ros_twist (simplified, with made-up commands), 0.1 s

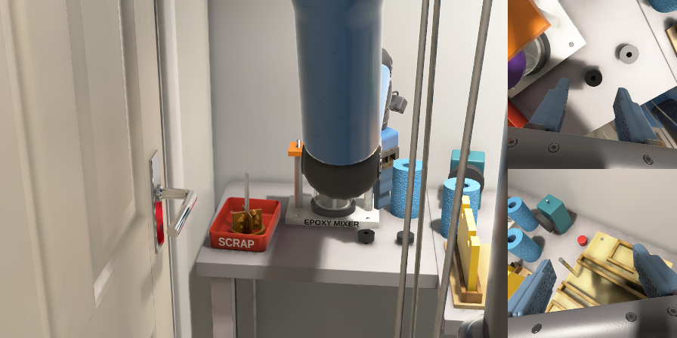R 581 -234 196, 60 49 -63, 63 -78 -1, 94. L 523 171 85, 8 -4 -100, -71 -71 -3, 55. Base. Camera -775 181 666, 91 13 -38, 13 -99 -1

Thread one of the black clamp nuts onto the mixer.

right_twist: {linear: {x: 0.000, y: 0.000, z: 0.000}, angular: {x: 0.00, y: 0.00, z: 0.00}}
right_gripper: {position: 0.094}
left_twist: {linear: {x: -0.004, y: -0.001, z: -0.107}, angular: {x: 0.09, y: 0.24, z: -0.14}}
left_gripper: {position: 0.055}
cmd_vel: {linear: {x: 0.000, y: 0.000}, angular: {z: 0.00}}
